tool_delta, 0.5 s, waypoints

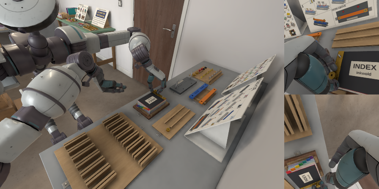R -86 441 606, 92 33 19, -38 83 41, 4, tips 21 41 153, 24 76 154, 9 54 93. L 116 510 704, -1 100 -1, -99 -1 17, 22, tips 21 -37 153, 33 -79 155, 9 -79 155. Base. Camera 584, 4 62 79, 100 -6 0

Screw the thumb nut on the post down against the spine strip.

R500500500500500500501t500500500i500500500m500500500 L501499498502498420499t500500500i500500500m500500500 B500500500
